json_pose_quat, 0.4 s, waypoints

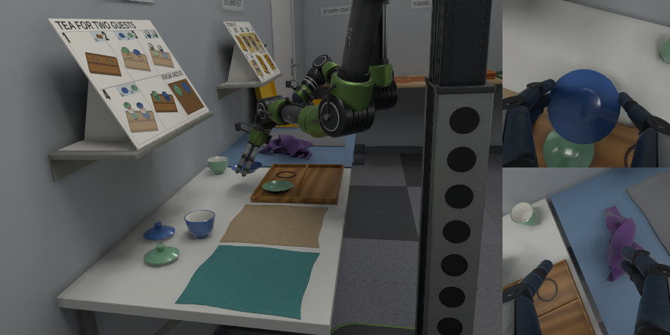R 392 -466 182, 53 -19 -83, -34 -94 -1, 101, tips 0 -60 146, 12 59 147, -12 59 147. L 493 -150 91, 48 9 -87, 16 -99 -2, 92, tips 0 55 145, 12 -52 147, -12 -56 146. Base. Camera 93 1190 511, 26 -92 -29, -97 -25 -7
{"right": {"position": [0.392, -0.466, 0.182], "rotation": [0.048, 0.942, -0.168, 0.288], "gripper": 0.101, "thumb": [0.000, -0.060, 0.146], "index": [0.012, 0.059, 0.147], "middle": [-0.012, 0.059, 0.147]}, "left": {"position": [0.493, -0.150, 0.091], "rotation": [0.029, -0.965, -0.076, -0.250], "gripper": 0.092, "thumb": [0.000, 0.055, 0.145], "index": [0.012, -0.052, 0.147], "middle": [-0.012, -0.056, 0.146]}, "base": [0.000, 0.000, 0.000]}

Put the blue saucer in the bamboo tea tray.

{"right": {"gripper": 0.102, "middle": [-0.012, 0.060, 0.147]}, "left": {"position": [0.407, -0.281, 0.067], "rotation": [0.014, -0.968, -0.014, -0.249], "gripper": 0.077, "thumb": [0.000, 0.044, 0.146], "index": [0.012, -0.045, 0.147], "middle": [-0.012, -0.043, 0.147]}}
